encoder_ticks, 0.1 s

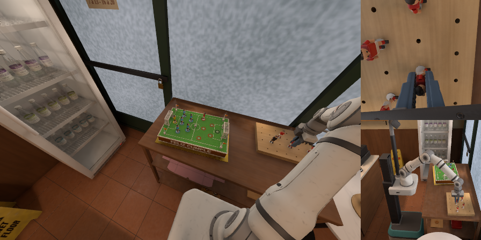R joints 28 44 82 0 54 60, 616 -291 66, 0 0 -100, -100 -4 0, 12. Torso joints 527. Base. Camera -2 181 679, 64 26 -72, 38 -92 0
2363,2551,2982,2048,2659,2733,12,527,0,0,2048

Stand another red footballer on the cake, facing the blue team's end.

2363,2534,2975,2048,2682,2693,9,527,0,0,2048
